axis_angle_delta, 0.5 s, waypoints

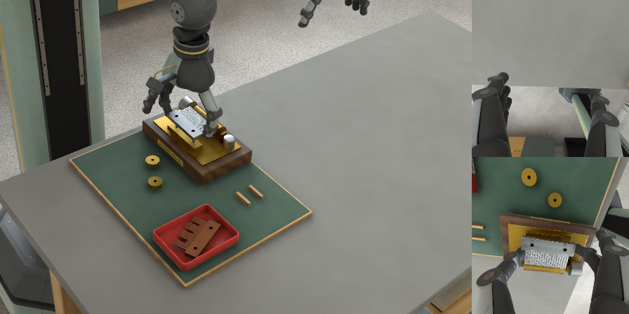R 427 28 81, -1 0 -100, -96 -28 1, 75, tips 0 -48 145, 23 79 145, 0 45 146, -23 79 145. L 375 417 178, 0 0 -100, 0 -100 0, 126, tips 0 76 145, 23 -74 147, 0 -74 147, -23 -74 147. Base. Camera 1219 -528 830, -57 50 -65, 59 80 8

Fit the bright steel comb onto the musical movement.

right position: 0.0 0.0 -1.2; gripper: 6.0; thumb: 0.0 0.8 0.0; index: 0.0 0.0 0.0; middle: 0.0 -1.2 -0.1; ring: 0.0 0.0 0.0
base: 0.0 0.0 0.0
